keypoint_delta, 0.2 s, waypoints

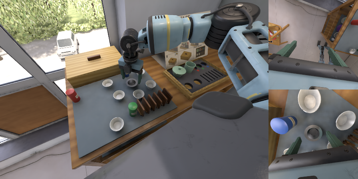R -16 382 387, 0 100 0, 92 -1 -40, 86. L -487 149 8, 0 100 0, 87 0 50, 110. Base. Head -30 51. Camera 441, 0 78 63, 100 0 0

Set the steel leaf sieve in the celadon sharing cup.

R501507501 L500500500 B500500500
